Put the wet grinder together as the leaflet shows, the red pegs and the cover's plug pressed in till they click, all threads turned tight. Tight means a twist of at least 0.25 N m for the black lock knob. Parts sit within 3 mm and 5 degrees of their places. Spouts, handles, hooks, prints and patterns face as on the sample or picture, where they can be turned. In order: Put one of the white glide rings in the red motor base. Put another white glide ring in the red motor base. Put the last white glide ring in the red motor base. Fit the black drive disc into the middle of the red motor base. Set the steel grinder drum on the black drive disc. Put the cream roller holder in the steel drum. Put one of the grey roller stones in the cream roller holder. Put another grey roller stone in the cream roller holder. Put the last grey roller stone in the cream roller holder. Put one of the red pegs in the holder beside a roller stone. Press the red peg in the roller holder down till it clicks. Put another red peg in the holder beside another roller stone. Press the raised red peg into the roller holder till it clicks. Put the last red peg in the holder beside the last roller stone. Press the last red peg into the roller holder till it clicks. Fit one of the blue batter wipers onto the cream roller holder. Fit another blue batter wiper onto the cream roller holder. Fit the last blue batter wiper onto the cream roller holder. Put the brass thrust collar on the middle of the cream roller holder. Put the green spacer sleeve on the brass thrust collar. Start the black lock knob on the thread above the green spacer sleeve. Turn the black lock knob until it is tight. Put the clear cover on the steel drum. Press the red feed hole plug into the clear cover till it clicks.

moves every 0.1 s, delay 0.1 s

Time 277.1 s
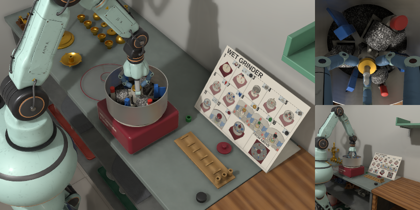C547 R479793542500600500591500459038t500472631i523513632m476513632e433661512

R500487500m499500500
R500481500i501501501m499501501
R500478500i501501501
R500481500t500500501
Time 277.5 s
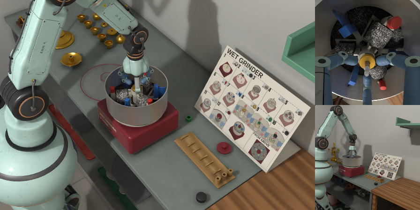C547 R479788542500600500591500459040t500471632i524514632m476514632e430659510

R499487500
R500494500
hold
hold
